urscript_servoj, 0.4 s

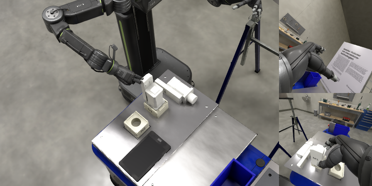R joints 82 120 -89 123 122 -46 -1, 332 -401 1008, 0 51 -86, 100 1 0, 48, tips 13 9 104, 20 70 105, 5 70 105, -9 34 56, -18 33 50. L joints 34 15 -9 106 89 -43 34, 549 50 1193, -7 -99 10, -92 3 -38, 81, tips 13 10 103, 18 -89 104, 3 -89 105, -11 -90 102, -24 -88 86. Torso joints 709. Camera 1028 -901 2224, -43 31 -85, 71 69 -11
servoj([1.4394, 2.0918, -1.5490, 2.1526, 2.1305, -0.7975, -0.0214]) # right
rq_move(102) # right
set_thumb([0.013, 0.009, 0.104]) # right
set_index([0.020, 0.070, 0.105]) # right
set_middle([0.005, 0.070, 0.105]) # right
set_ring([-0.009, 0.034, 0.056]) # right
set_little([-0.018, 0.033, 0.050]) # right
servoj([0.5916, 0.2597, -0.1616, 1.8480, 1.5482, -0.7515, 0.5947]) # left
rq_move(0) # left
set_thumb([0.013, 0.010, 0.103]) # left
set_index([0.018, -0.089, 0.104]) # left
set_middle([0.003, -0.089, 0.105]) # left
set_ring([-0.011, -0.090, 0.102]) # left
set_little([-0.024, -0.088, 0.086]) # left
set_torso([0.709])

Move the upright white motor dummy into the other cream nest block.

servoj([1.3837, 1.9880, -1.6007, 2.1592, 2.0423, -0.6554, 0.0488]) # right
set_thumb([0.013, 0.010, 0.104]) # right
set_index([0.020, 0.069, 0.105]) # right
set_middle([0.005, 0.069, 0.105]) # right
set_little([-0.018, 0.032, 0.049]) # right
servoj([0.5910, 0.2601, -0.1612, 1.8497, 1.5482, -0.7515, 0.5956]) # left
